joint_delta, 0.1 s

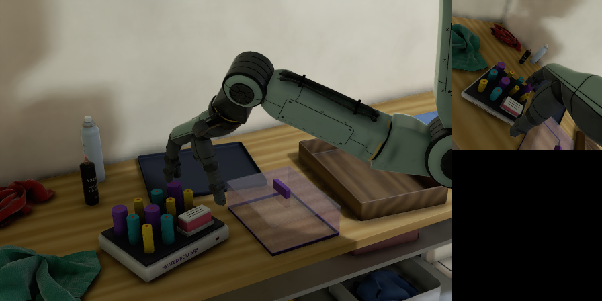R joints -43 -10 124 -20 -82 31, 416 239 131, 0 1 -100, 99 15 0, 115, tips 19 -10 148, 31 122 150, 8 125 150, -14 49 80. Torso joints 646. Base. Camera -453 753 691, 75 -50 -44, -57 -82 -3

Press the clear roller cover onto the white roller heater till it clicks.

R572488530583519364481t500512500i500490500m500490500r500500500
